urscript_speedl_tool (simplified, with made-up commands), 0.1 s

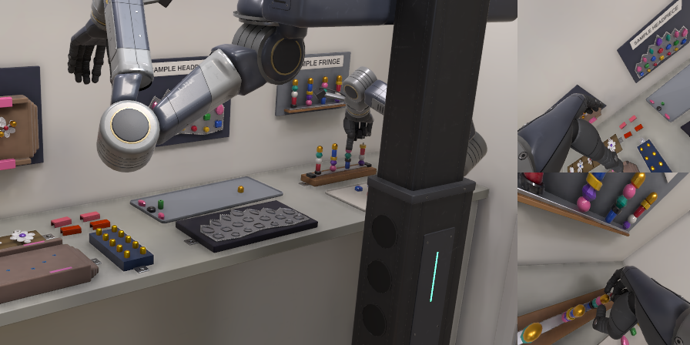R 278 534 1885, 2 100 4, 18 -5 98, 13, tips 17 27 107, 17 67 108, 6 43 73, -10 40 64, -21 38 57. L -285 285 1377, 0 100 0, 57 0 -82, 96, tips 15 12 123, 21 -106 124, 4 -106 125, -13 -107 122, -28 -104 102. Base. Camera 1434, 2 31 95, 100 -6 0

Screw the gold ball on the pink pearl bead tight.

right: speedl(in_tool([0.007, 0.008, -0.002, 0.00, 0.14, -2.07]), a=5)
right: rq_move(222)
right: set_thumb([0.000, 0.000, 0.000])
right: set_index([0.000, 0.000, 0.000])
right: set_middle([0.000, 0.000, 0.000])
right: set_ring([0.000, 0.000, 0.000])
right: set_little([0.000, 0.000, 0.000])
left: speedl(in_tool([0.001, 0.003, -0.001, 0.00, 0.00, 0.00]), a=5)
left: rq_move(0)
left: set_thumb([0.000, 0.000, 0.000])
left: set_index([0.000, 0.000, 0.000])
left: set_middle([0.000, 0.000, 0.000])
left: set_ring([0.000, 0.000, 0.000])
left: set_little([0.000, 0.000, 0.000])
set_base([0.000, 0.000, 0.00])
